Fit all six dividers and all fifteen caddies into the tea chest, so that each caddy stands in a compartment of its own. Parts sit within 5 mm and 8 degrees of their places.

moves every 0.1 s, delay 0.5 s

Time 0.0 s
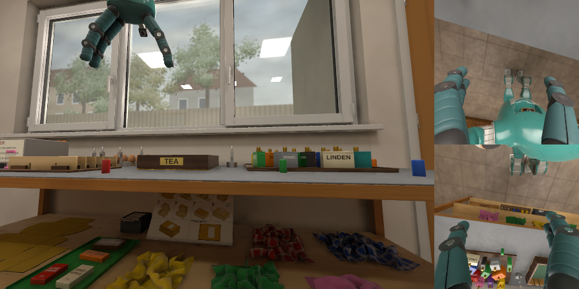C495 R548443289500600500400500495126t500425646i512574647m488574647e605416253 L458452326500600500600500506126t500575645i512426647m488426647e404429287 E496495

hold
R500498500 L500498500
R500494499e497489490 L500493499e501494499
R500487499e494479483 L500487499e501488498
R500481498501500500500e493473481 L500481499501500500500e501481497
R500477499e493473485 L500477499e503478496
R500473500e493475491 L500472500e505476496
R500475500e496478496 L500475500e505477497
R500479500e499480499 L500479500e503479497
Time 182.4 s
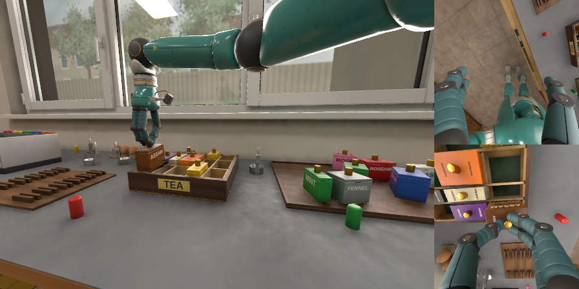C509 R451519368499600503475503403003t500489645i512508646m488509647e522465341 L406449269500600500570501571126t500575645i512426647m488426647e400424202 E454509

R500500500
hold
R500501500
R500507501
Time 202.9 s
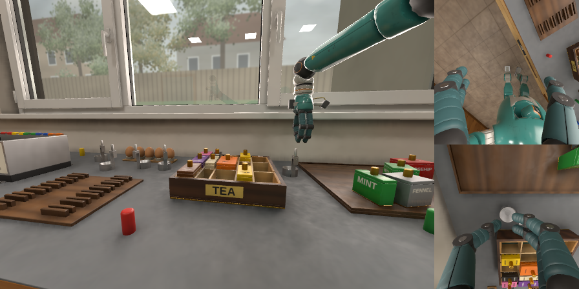C509 R575519392500600497488497401017t500482645i512517646m488517646e595447323 L406449269500600500570500571126t500575645i512426647m488426647e400424202 E454509

B495496435
B496496443
B497497455
B498498468
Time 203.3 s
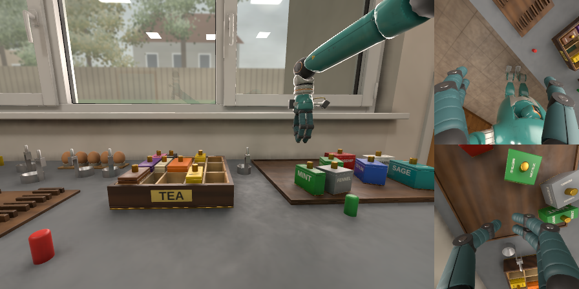C509 R575519392499600497488497401017t500482645i512517646m488517646e591447325 L406449269500600499570501571126t500575645i512426647m488426647e400424199 E454509

R499500500 B498499483
hold
hold
hold
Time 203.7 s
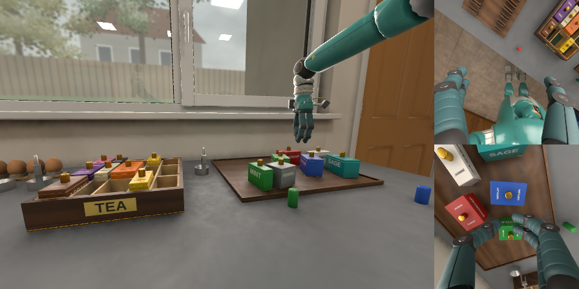C509 R575519392499600497488497401017t500482645i512517646m488517646e593447324 L406449269500600499570501571126t500575645i512426647m488426647e400424200 E454509

hold
hold
hold
R499499501
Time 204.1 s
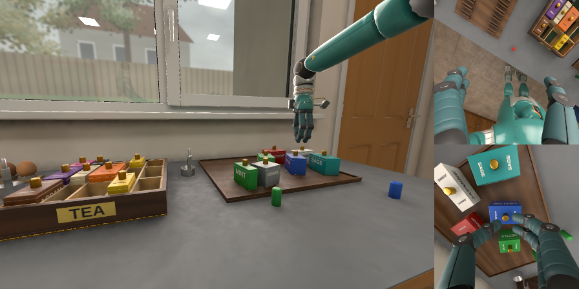C509 R575519392499600497488497401017t500482645i512517646m488517646e595447323 L406449269500600499570501571126t500575645i512426647m488426647e400424203 E454509

R498499501
R498500501500499500500
hold
hold
hold
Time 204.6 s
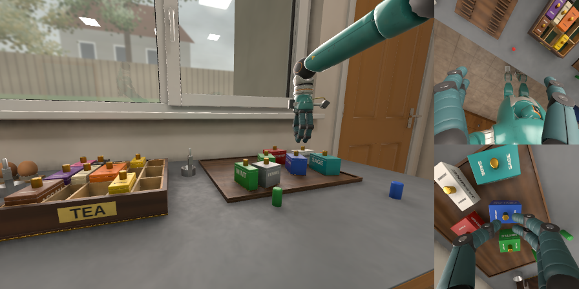C509 R575519392500600497488496401017t500482645i512517646m488517646e595447323 L406449269500600500570501571126t500575645i512426647m488426647e400424202 E454509

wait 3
R499509501500503500500
R498518502500505500500
R498522503500505500500
R498520502500504500500t500503500i500496500m500496500
R499516501t500504500
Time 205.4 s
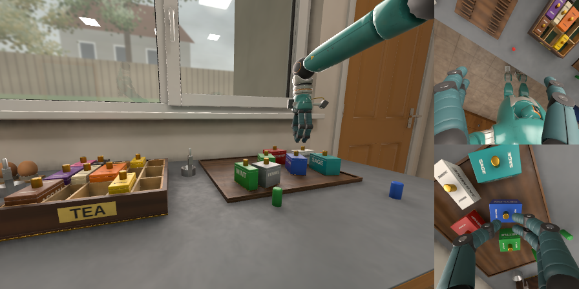C509 R575519392500600497489496401017t500482645i512517646m488517646e595447323 L406449269500600500570501571126t500575645i512426647m488426647e400424202 E454509

R500513500i500496500m500496500
R500507500t500504500i500495500m500495500
Rt500504500m500495500
R500500500t500504500i500495500m500501500
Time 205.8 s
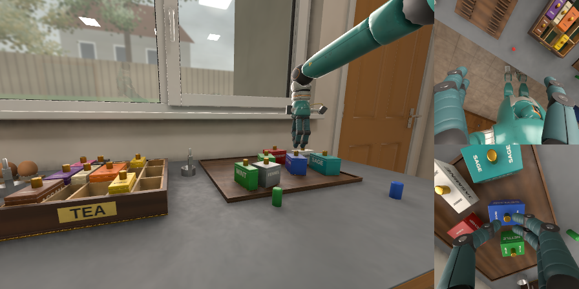C509 R574525393499600496484496401017t500482645i512517646m488517646e594449325 L406449269500600500570501571126t500575645i512426647m488426647e400424202 E454509

Rt500501500i500499500m500499500
Rt500504498i500497498m500496498
Rt500506497i500495498m500492497
Ri500495498
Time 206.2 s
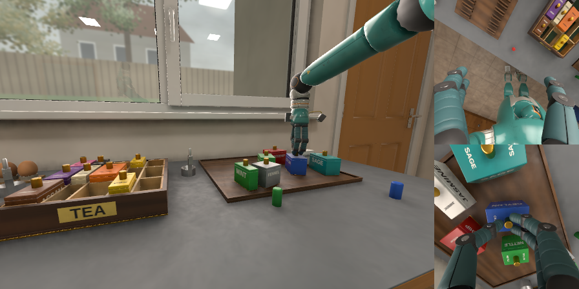C509 R574530393499600496482496402009t500487645i512512646m488513647e593451326 L406449269500600500570501571126t500575645i512426647m488426647e400424202 E454509

Rt500506497
R500498500
R500489500
R500476500
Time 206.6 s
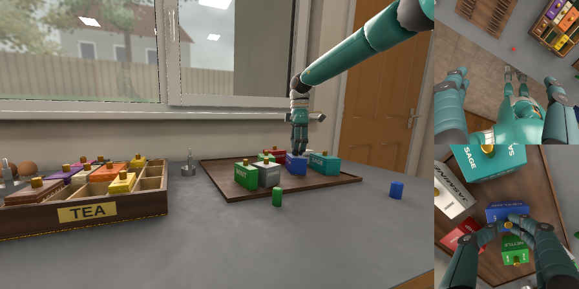C509 R574530393499600497482496402005t500489645i512510646m488512646e593451326 L406449269500600500570501571126t500575645i512426647m488426647e400424202 E454509

R501462500
R499454499
R492451496t500508497i500495498m500492497
R482457491t500509497i500494498m500491497
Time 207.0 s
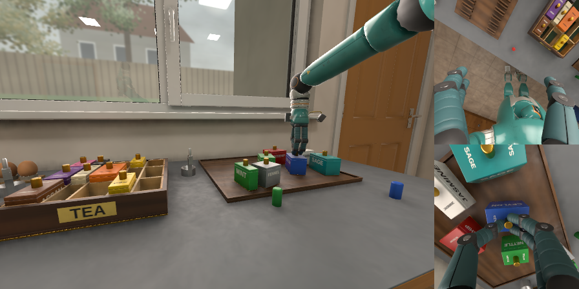C509 R574529393499600497482496402004t500489645i512509646m488511646e594451325 L406449269500600500570501571126t500575645i512426647m488426647e400424202 E454509

R469471484500498500500
R458485478500497500500t500509496
R451494475500496500500
R451499475501494500500
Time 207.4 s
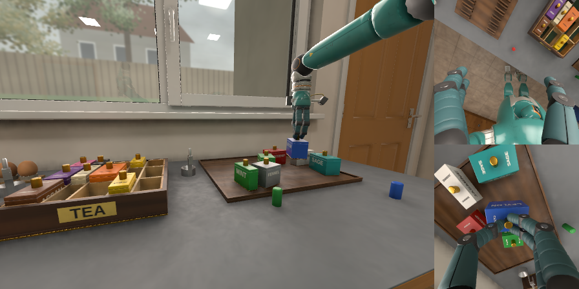C509 R573513393499600497482497402004t500489645i512509646m488511646e594447324 L406449269500600500570501571126t500575645i512426647m488426647e400424202 E454509

R451500475501493500500
R451500475501493500500
R450500475501493500500
R451500476501494500500
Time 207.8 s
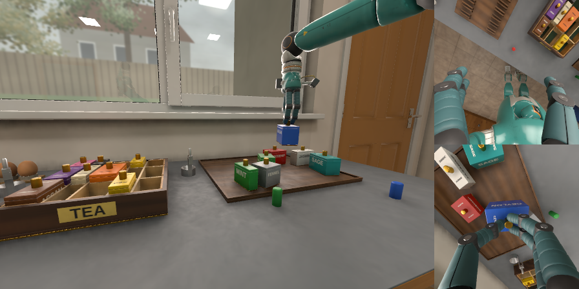C509 R559502386500600497485497401003t500489645i512509646m488511647e595444322 L406449269500600500570501571126t500575645i512426647m488426647e400424202 E454509

R451499476501494500500
R451499476501493501500e476517520
R450500475501493501500e471516520
R451500475501493500500
